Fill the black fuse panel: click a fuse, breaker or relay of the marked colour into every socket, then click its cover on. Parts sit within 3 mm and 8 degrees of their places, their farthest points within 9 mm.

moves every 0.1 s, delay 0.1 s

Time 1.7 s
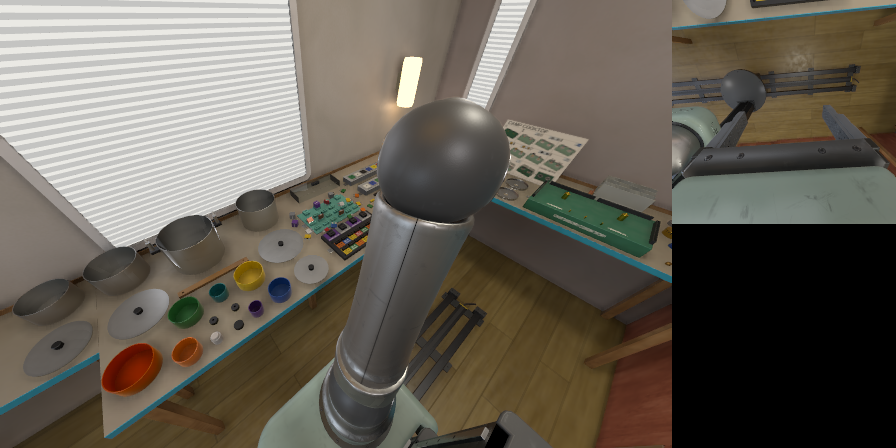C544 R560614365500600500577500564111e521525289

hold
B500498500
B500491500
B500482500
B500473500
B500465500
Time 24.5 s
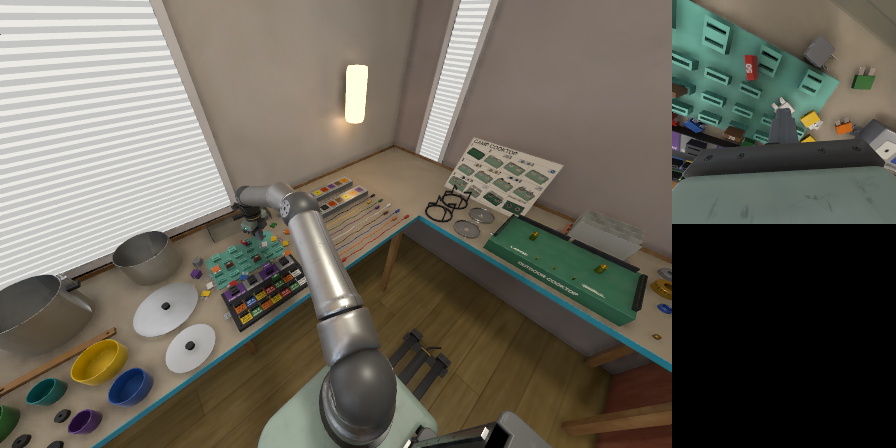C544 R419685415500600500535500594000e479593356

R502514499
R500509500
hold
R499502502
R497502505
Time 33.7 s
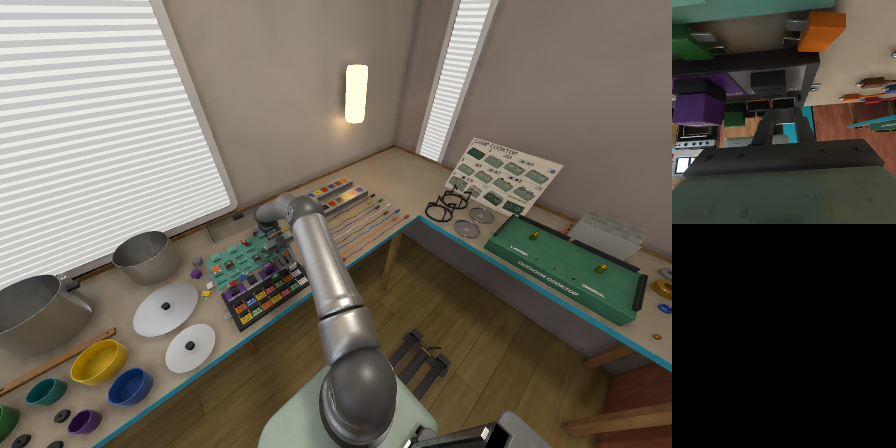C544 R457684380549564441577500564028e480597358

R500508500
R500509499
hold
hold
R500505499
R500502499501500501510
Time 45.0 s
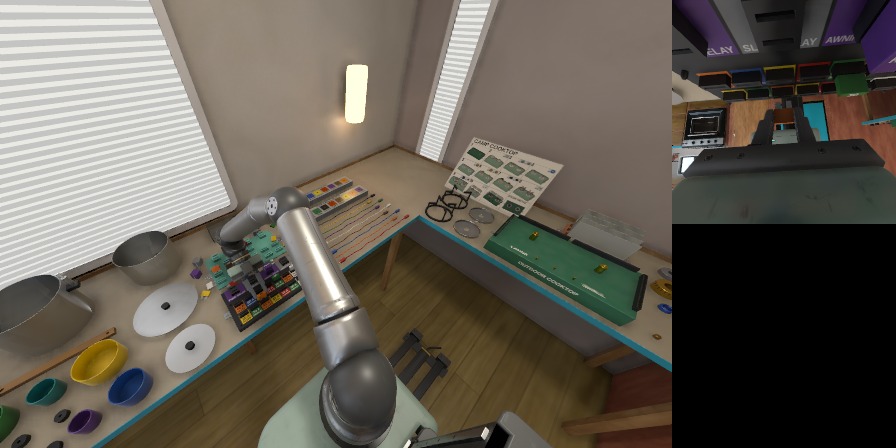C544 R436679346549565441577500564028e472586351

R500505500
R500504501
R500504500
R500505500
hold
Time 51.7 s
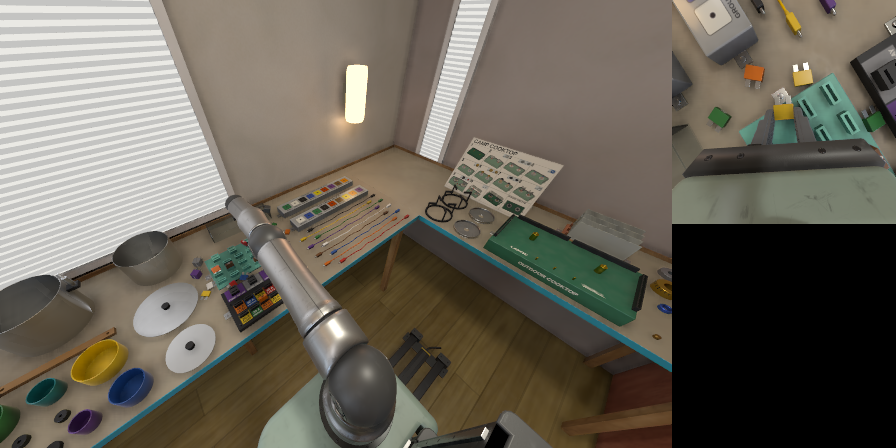C544 R428687422542590507524497403028e455610346

R497468462475478496500
R497470453469473497500
R497476448465472498500e502481496
R497485445464472500500e503486499
R497492443464473503500
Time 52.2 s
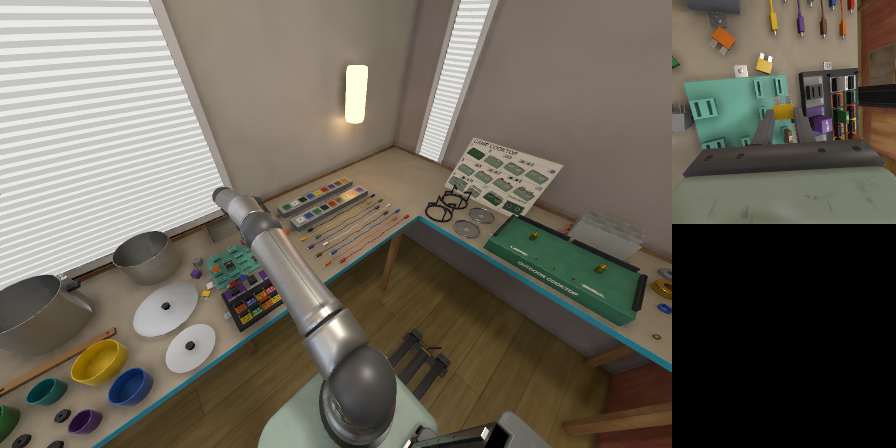C544 R426673399549585481562451439028e455597344

R496496441464474505500
R496499440463475507500
R496501440462477509500
R496501440462479511500
R496502439462480512500
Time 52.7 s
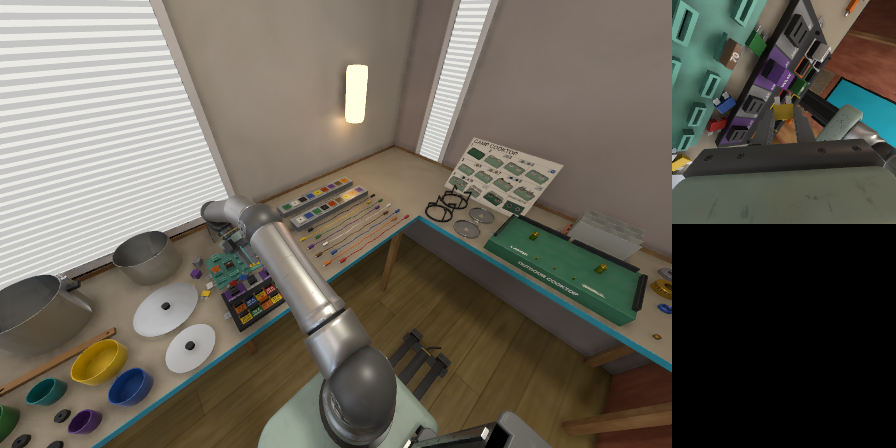C544 R424671366555568452582445515028e456592344

R496503440462481514500
R496506443463484515500e505515508
R497510453469488514500
R498513465477492511500
R498513480487497506500
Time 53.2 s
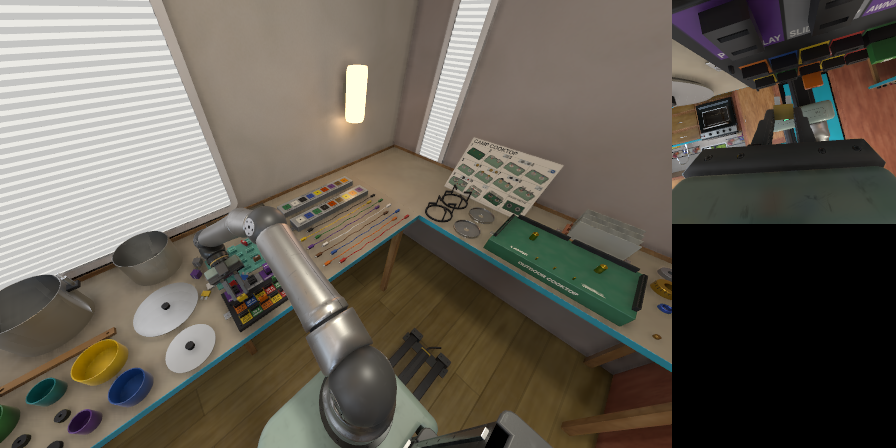C544 R422674337558545432578493562028e457599347

R499511494
R500506500499500500500
hold
hold
hold
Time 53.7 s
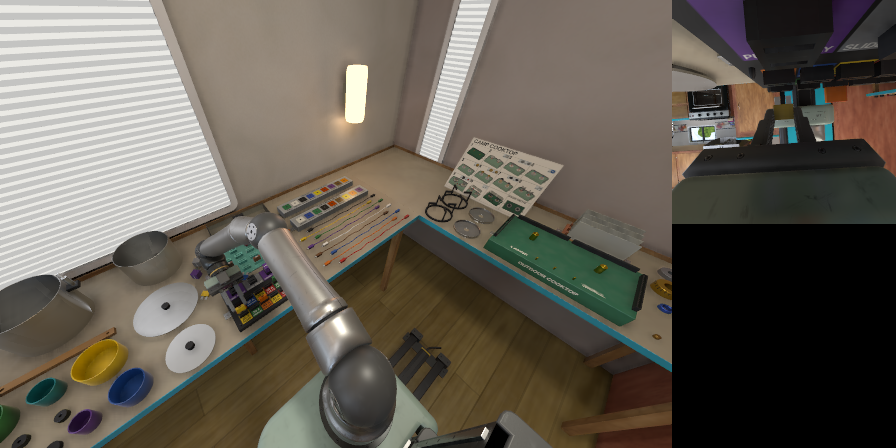C544 R421678334558542430577500564028e457602347

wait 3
R500502500
R501504499
R501504499
R500504500
R500505500
R500505500
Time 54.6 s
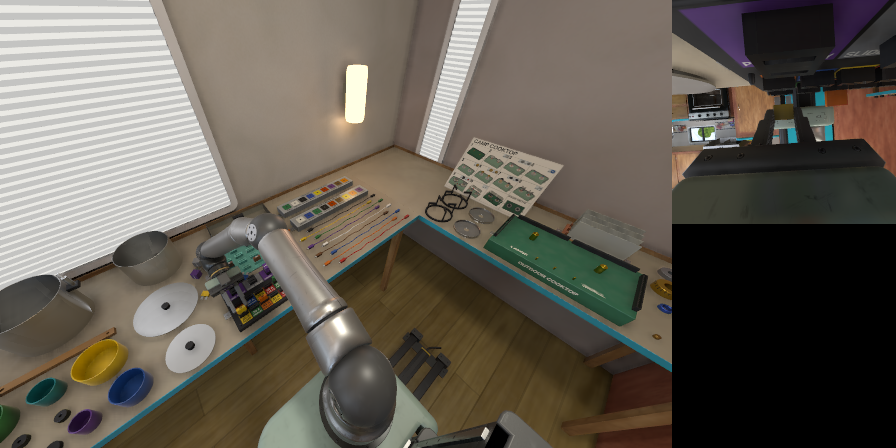C544 R422680333558542430577500564028e457604347

R500504500
R500502500
hold
hold
R500503500
R500506500
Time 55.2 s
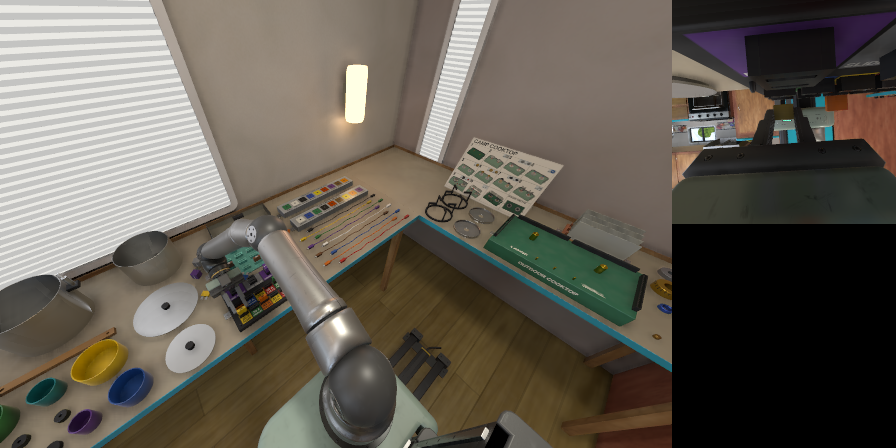C544 R422681333558542430577500564028e456605347

R500508500
R500509500
R500508500
R501509500
hold
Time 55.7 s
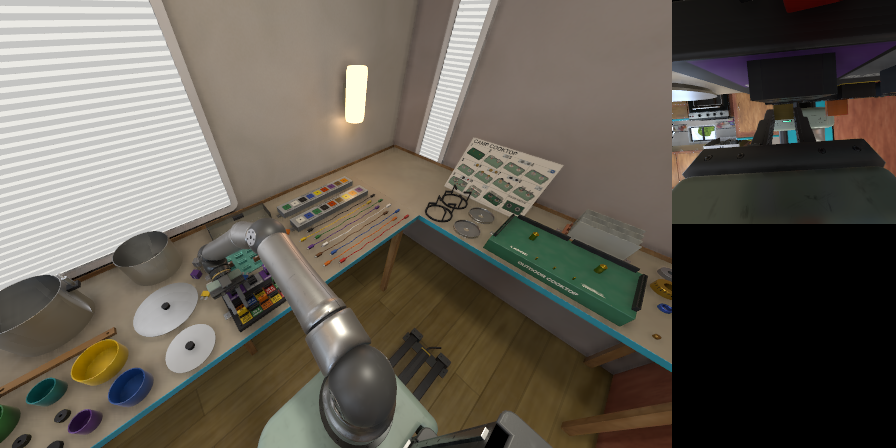C544 R421682334558540429577500564028e455607347

hold
R501505500
R501502499502500501510
R501501500501500501507
hold
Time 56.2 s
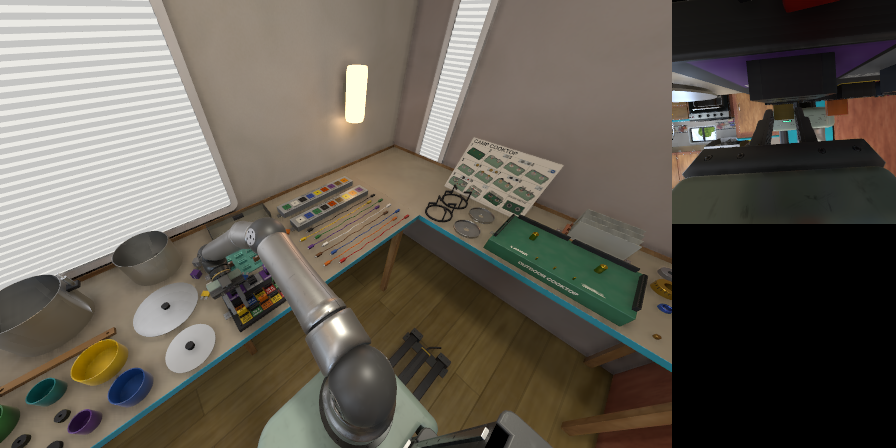C544 R422683333558541430577499564035e456606347

R500500500501500501500
hold
hold
hold
R500492500
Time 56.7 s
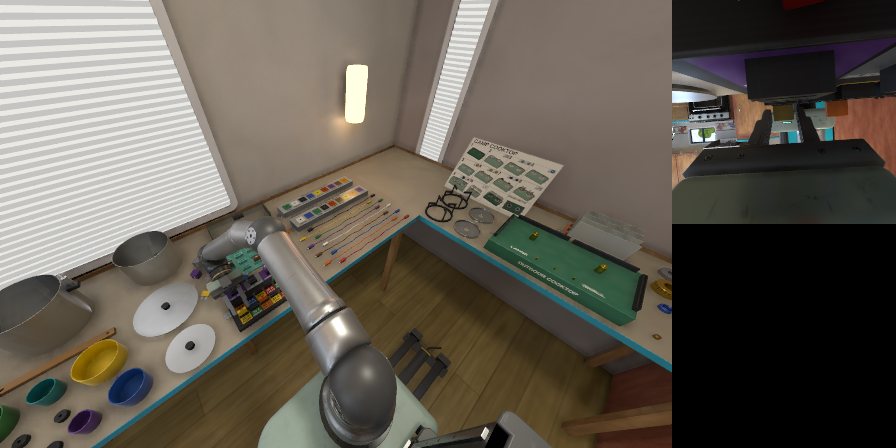C544 R422683333558542430577500564035e456605347

R498485501499499502500
R492486504495496511500
R485491507489492522500e509502506
R480496510486488531500
R477500512484486536500
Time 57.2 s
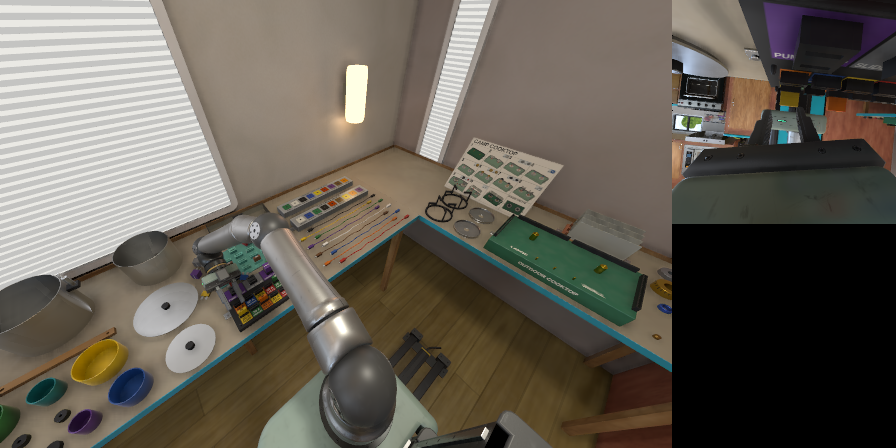C544 R416677336552549430564531570035e459604348

R475500513485484538500
R475500513486482538500
R474500512487481538500
R474501512488480538500
R475501513490479539500
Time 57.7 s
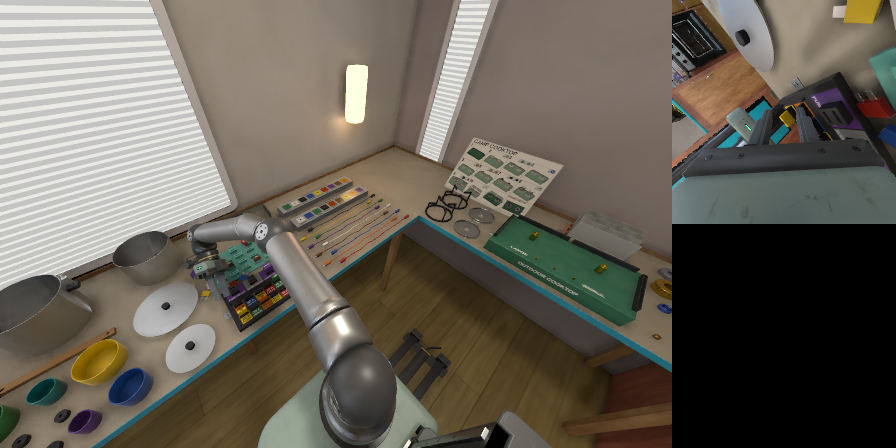C544 R402677344535563430497575566035e459610350

R476502512491479539500
R476503512493478538500
R476504512495477538500
R475506512497476538500
R477508512498476537500
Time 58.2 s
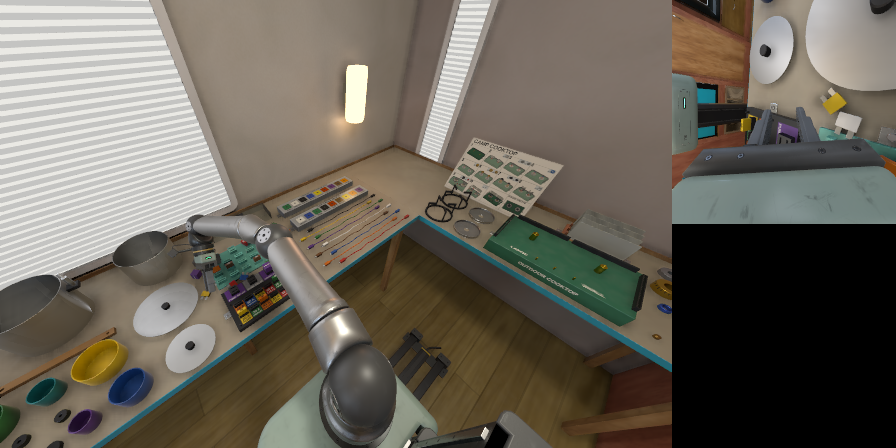C544 R388679351514573433423551539035e458616349

R478509511499476535500
R481509510501478532500
R485508507501483525500e500513500
R490506505501488517500e501511499
R494504503501494509500e501502499
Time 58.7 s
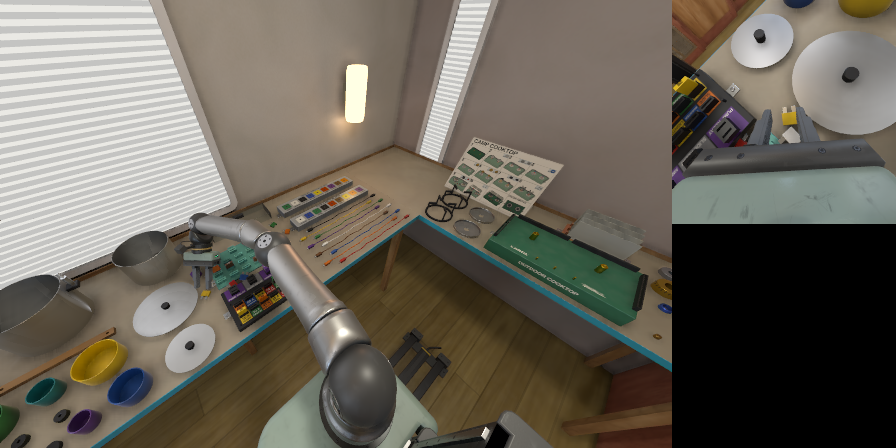C544 R379683355498576435400503506035e457622348

Re501500500
hold
hold
hold
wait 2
R500510499
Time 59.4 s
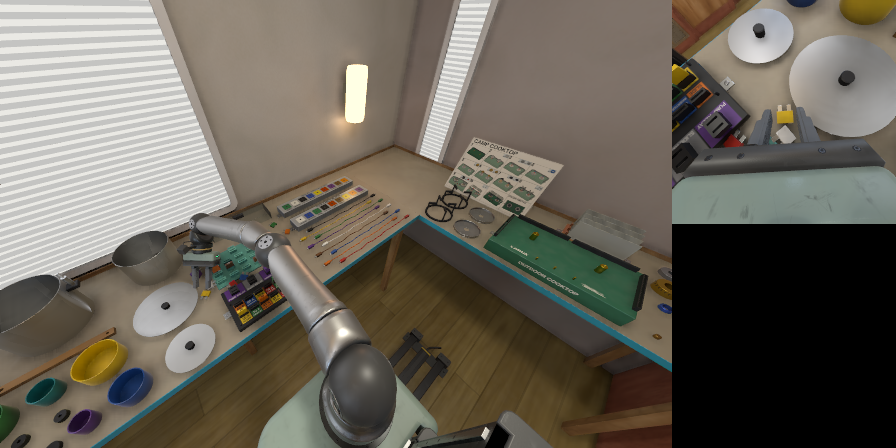C544 R378683356497577436400500505035e457622348

R500520499
R499520499
R500514500
R500508500
hold
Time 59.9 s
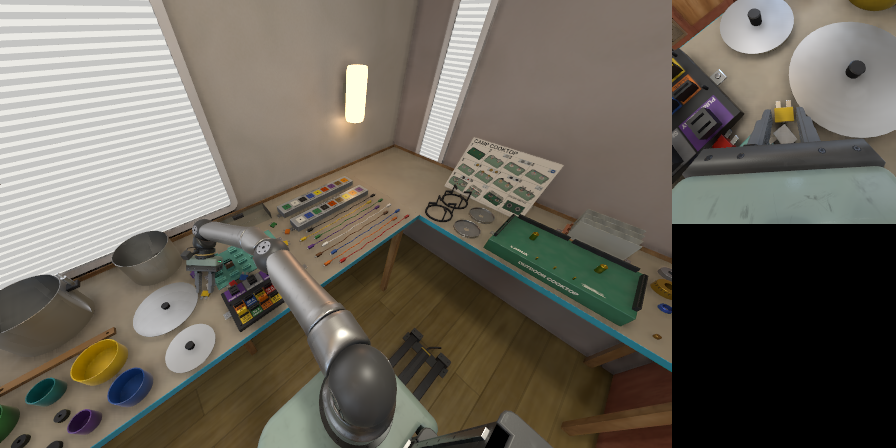C544 R378691355497577436400500505035e455627346

hold
R500500500500500500466
hold
hold
hold
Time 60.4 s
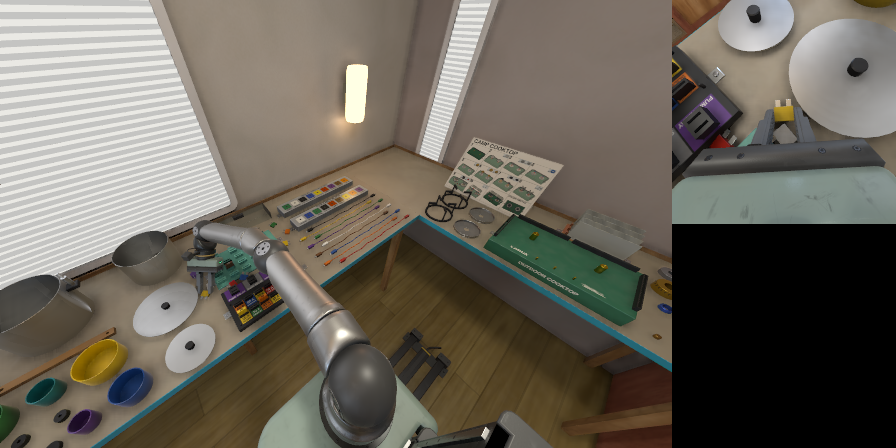C544 R378692355497577436400500505028e455627346

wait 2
R500495500
R501490500500501498500
R508484500500509489500
R515481500500517479500
R522481501502523470500
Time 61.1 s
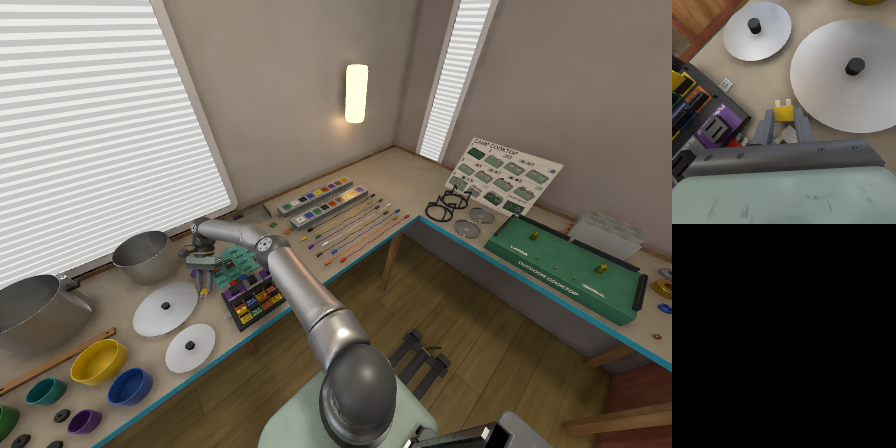C544 R382685355501577436403517518028e457622349

R526483500503527465500
R529486500504529463500
R531490500505530463500
R531492499507529463500
R532493500509529463500e511481504
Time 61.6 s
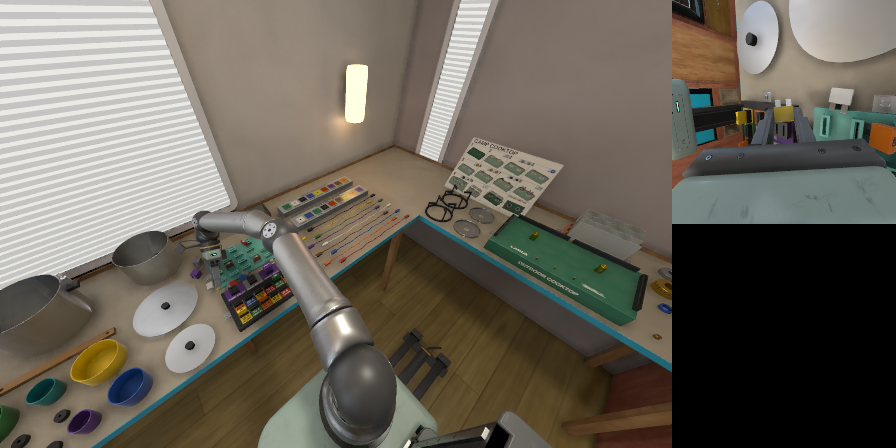C544 R398678355520575437457564564028e463610352

R532494500511529464500e511483505
R532495500512528464500
R533495500513527464500
R532495500515527464500
R532496500516526465500
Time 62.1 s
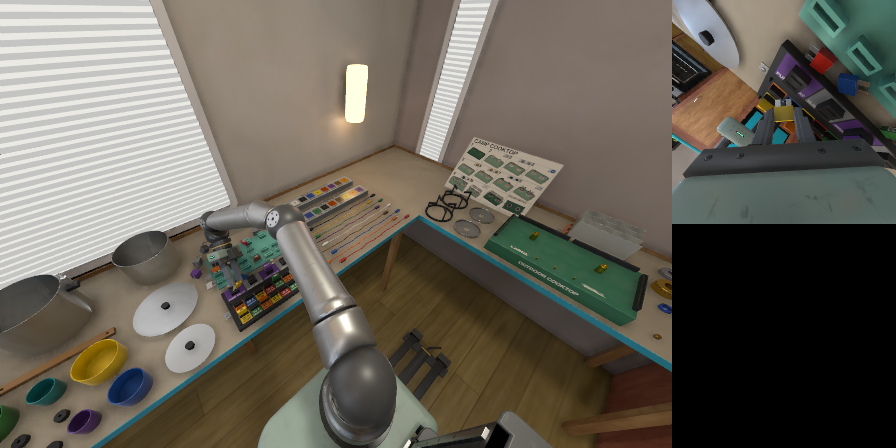C544 R416675355537570439540546579028e468598353

R531496500517525466500
R526500500515521471500
R519505500512515478500e500497499
R510508500507508488500e501502501
R503508501e499504501
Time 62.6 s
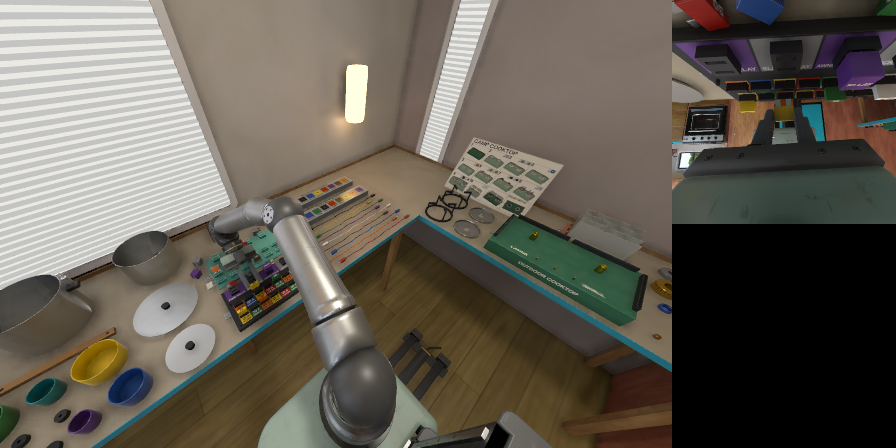C544 R428677355549564441577500564028e468594352

R500505500e498503500
R500502500
R500500500500500500500
hold
hold
hold
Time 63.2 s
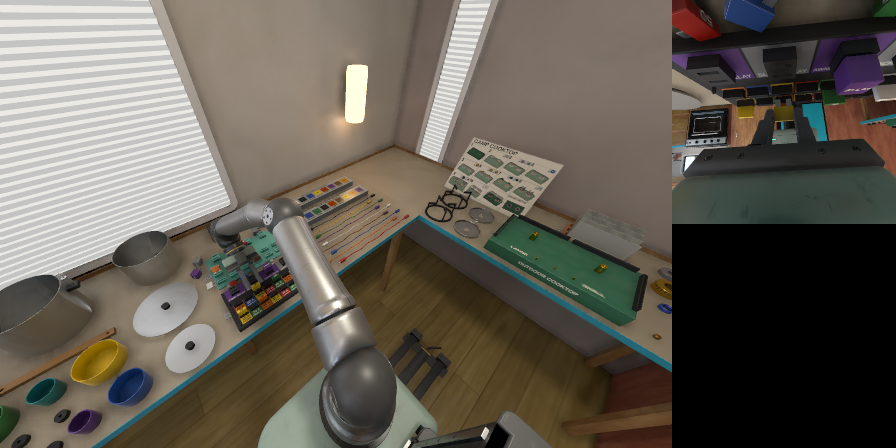C544 R428678355549564441577500564028e467594352

hold
R500502501
R499504501
R499504500
R500503500
R500504500
R500506500
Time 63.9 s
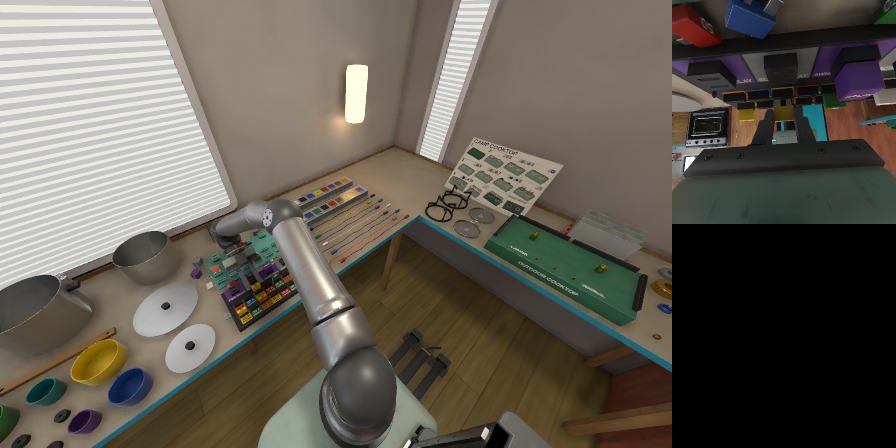C544 R428680355549564441577500564028e467596352

hold
hold
hold
R500504500
R500507500
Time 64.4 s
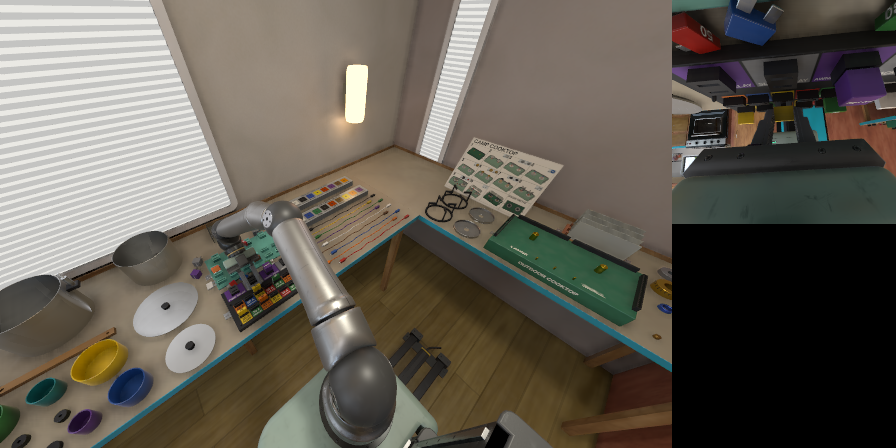C544 R428681355549564441577500564028e466597352

R500508500
R500508500
R500507500
R500508499501500501500
R500509499
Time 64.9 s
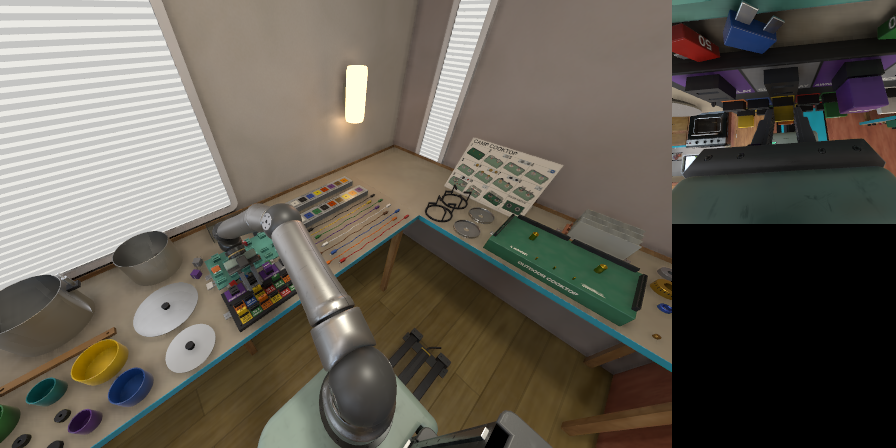C544 R428683356549563440577500564028e465599352

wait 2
R500505499
R500502499501500501510
R500501499501500501507
R500499500
hold
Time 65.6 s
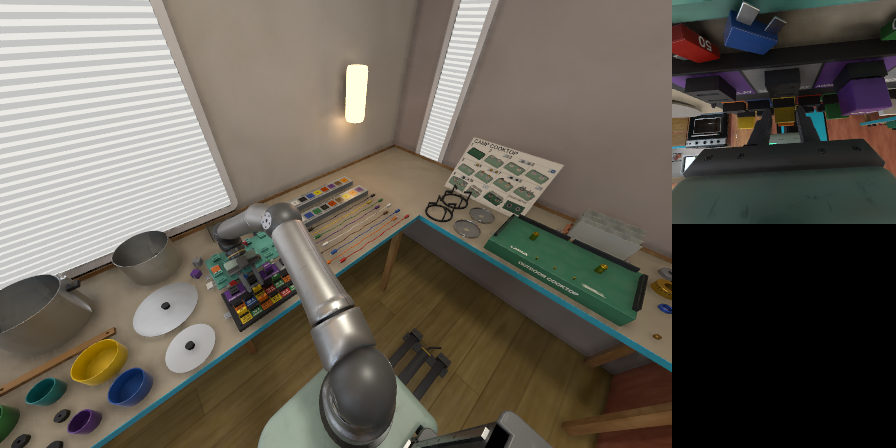C544 R428683355549564441577500564035e466598352

hold
R500500500
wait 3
R500494500
R499488502501500501500
R493488514504498506500
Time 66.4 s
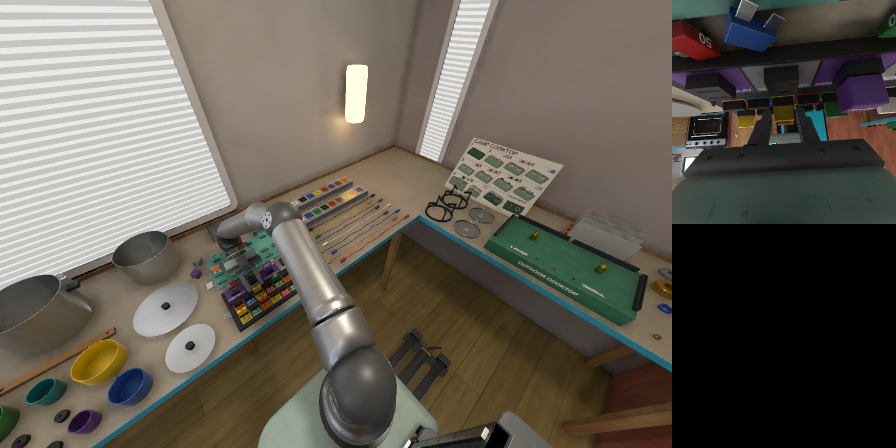C544 R428681355549565441577500564035e467595351

R485491529508495512485
R478494542512493516500
R475497549515492519500e502496500
R474500551517490520500e504497502
R473500552517490520500e502496500
